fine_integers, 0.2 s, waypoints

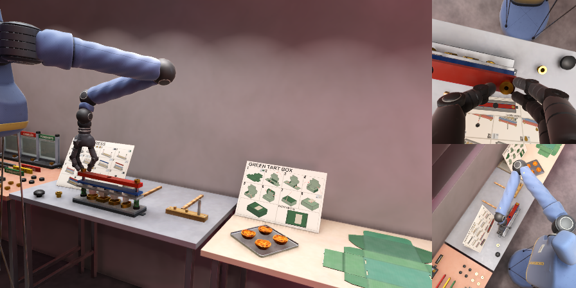R 489 -201 980, 0 0 -100, 1 100 0, 30, tips 0 -27 177, 15 26 178, -15 26 178. Base. Camera -900 -1172 1419, 96 20 -17, 22 -97 7
48871,-20067,97955,-198,-31404,28,3013,0,-2668,17668,1517,2601,17813,-1517,2590,17819,0,0,0

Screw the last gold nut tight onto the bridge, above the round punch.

49067,-20024,97955,6067,-30807,8,3052,0,-2677,17664,1517,2648,17808,-1517,2616,17814,-15,10,-3
